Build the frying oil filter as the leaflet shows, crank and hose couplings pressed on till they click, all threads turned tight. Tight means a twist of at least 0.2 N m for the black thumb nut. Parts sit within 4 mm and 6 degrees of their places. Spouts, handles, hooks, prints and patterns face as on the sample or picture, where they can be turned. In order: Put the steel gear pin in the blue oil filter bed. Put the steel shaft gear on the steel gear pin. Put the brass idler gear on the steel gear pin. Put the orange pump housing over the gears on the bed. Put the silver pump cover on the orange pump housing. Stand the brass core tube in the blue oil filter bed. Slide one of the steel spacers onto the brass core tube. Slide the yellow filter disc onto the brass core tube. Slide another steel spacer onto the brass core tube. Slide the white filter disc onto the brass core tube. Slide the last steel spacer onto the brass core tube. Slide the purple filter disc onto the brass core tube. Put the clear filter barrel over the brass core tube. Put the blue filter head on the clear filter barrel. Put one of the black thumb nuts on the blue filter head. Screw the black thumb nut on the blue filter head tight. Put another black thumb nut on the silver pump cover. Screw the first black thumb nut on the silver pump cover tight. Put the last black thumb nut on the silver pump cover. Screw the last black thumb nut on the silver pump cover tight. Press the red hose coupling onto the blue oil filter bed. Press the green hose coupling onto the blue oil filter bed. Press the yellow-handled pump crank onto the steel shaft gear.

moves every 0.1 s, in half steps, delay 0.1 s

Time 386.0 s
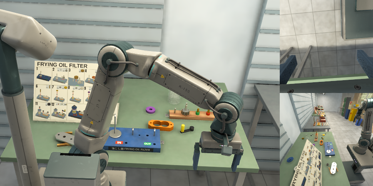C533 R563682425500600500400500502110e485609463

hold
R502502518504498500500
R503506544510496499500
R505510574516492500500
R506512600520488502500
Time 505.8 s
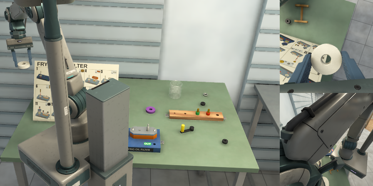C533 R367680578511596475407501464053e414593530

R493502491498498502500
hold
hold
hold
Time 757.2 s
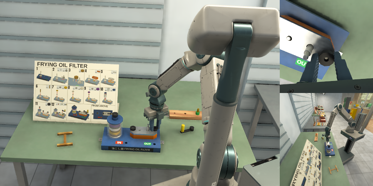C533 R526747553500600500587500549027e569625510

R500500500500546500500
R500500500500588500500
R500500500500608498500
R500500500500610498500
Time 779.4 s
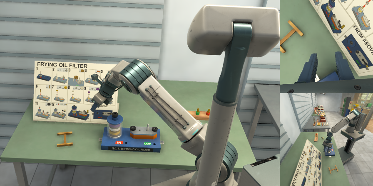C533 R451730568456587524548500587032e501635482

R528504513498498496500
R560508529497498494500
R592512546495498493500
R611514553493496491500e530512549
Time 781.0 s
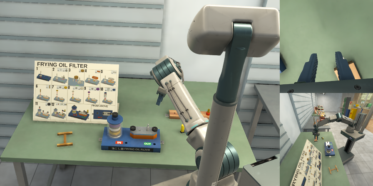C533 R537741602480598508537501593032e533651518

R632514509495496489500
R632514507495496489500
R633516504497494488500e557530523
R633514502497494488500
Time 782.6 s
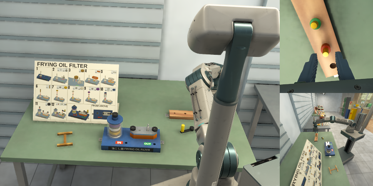C533 R604751605500600500528500596032e567668530

R500530500
R500516500
R500504500
hold
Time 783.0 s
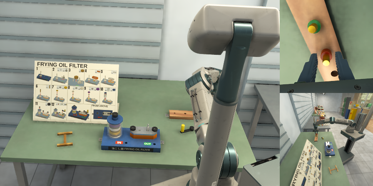C533 R604757605500600500528500596032e567670530

R500500500
R500500500502500500468
hold
R500498500500500500500
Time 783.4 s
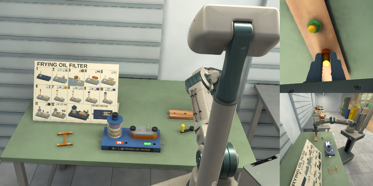C533 R604757605500600501528499596011e567670530

R500500500
hold
hold
R500468500
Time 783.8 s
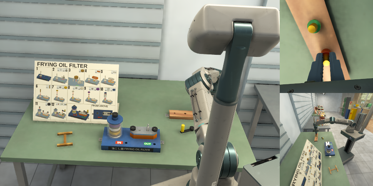C533 R604757605500600500528500596011e567670530

R494434499
R467414490e460442487
R433414482
R402434475
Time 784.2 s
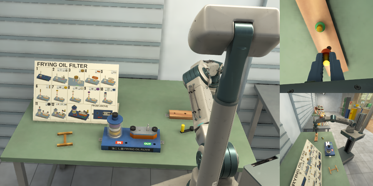C533 R597741603500600501528500596011e559658527

R385460467
R377480464
R373488463
R375494460e412472456
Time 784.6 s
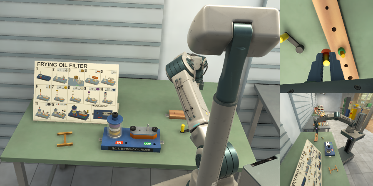C533 R574735596500600500528500596011e544648521

R378496456e416476452
R381498450e423472447
R385496443e429470442
R388496437e432470437
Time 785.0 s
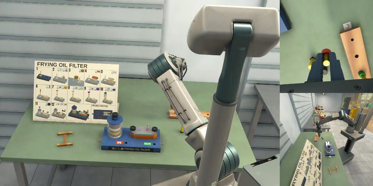C533 R544734584500600500528500596011e522640507

R391496430e436470431
R394496422
R400496417
R405498412
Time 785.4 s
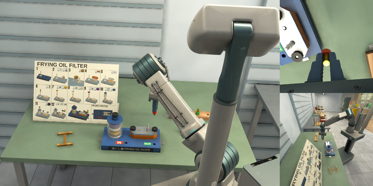C533 R523734570500600500528500596011e512635496

R407500410500500500500
R409506410
R411518410e461492426
R420542419e461510440
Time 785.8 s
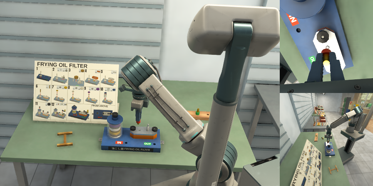C533 R500735548500600500528500596011e500629474

R434560433e463522460
R461566460e472528487
R486558486e483528508
R500534498e493518511
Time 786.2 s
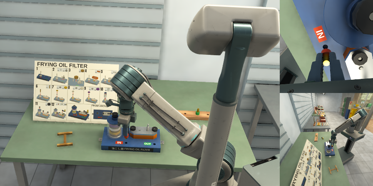C533 R490749538500600500528500596011e494635470

hold
R500500498
hold
hold
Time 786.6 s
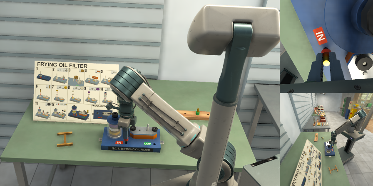C533 R491750538500600500528500596011e493635471

R502502500
R502506498
R502508498
R502508500
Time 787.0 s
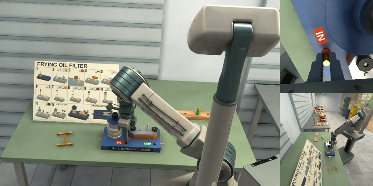C533 R491751537500600500528500596011e493636471

R502514500
R500522500
R500516500
hold
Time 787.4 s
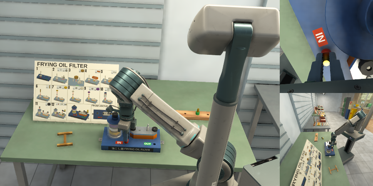C533 R491754538500600500528500596011e493637472

hold
R500512500
R500514500
R500518500
R500522500
R500526500
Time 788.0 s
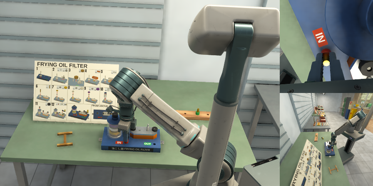C533 R491754538500600500528500596011e493638472

R500528500
R500536500
R500544500
hold
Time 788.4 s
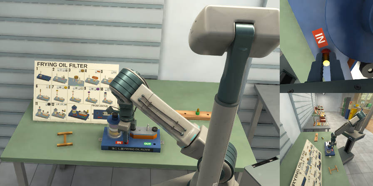C533 R491755538500600500528500596011e492638473

R500546500
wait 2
R500522500
R500502500
R500498500
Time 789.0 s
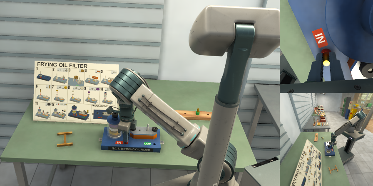C533 R491755538500600500528500596011e493638473

R502496500
hold
hold
R502496500500500500510
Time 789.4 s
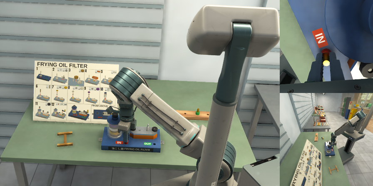C533 R491755538500600500528500596011e493638473

R502496500500500500509
hold
hold
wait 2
R500472500500498500500
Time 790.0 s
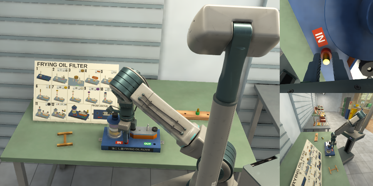C533 R491754537500600500528500596020e493637472

R503444506500492500500
R523430527500474500500e524466501
R547434557500458500512
R564456579500452500500
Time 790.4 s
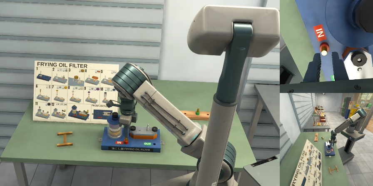C533 R494742542500600500515500599026e499630473

R573480590498450500500
R577500594498450498500
R580510595500450500500
R583514591500450500500
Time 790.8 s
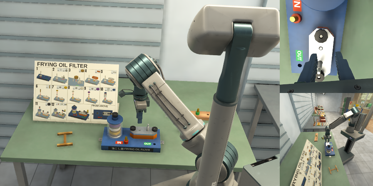C533 R510739561500600499477501597032e510632491

R587514586500450500500e555532576
R590516580500448500500e559532572
R595516573500448500500e566530569
R603514568500450502500e572528562
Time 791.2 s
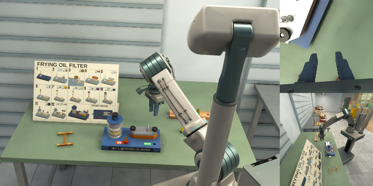C533 R530742580500600499442501581032e523639507

R606514562500450500500
R607514554500450500500
R610514547500450500500
R616514543500448502500
